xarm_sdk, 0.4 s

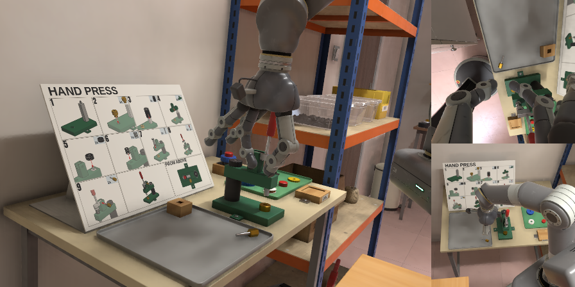R 463 73 158, 2 -3 -100, 71 -71 4, 23, tips 0 -24 176, 30 124 157, 0 22 178, -30 124 157. Camera 508 816 343, 6 -98 -21, -99 -8 9
arm.set_servo_cartesian([462.5, 73.1, 158.5, 177.8, 0.5, 44.9])
arm.set_gripper_position(131)
arm.move_thumb(0.0, -24.2, 175.6)
arm.move_index(30.3, 124.2, 157.0)
arm.move_middle(0.0, 22.5, 177.7)
arm.move_ring(-30.3, 124.5, 157.2)

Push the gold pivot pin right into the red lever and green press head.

arm.set_servo_cartesian([463.1, 76.5, 68.4, 177.4, -0.2, 48.4])
arm.set_gripper_position(133)
arm.move_thumb(0.0, -24.6, 175.7)
arm.move_index(30.3, 124.6, 156.6)
arm.move_middle(0.0, 22.5, 177.9)
arm.move_ring(-30.3, 124.8, 157.4)
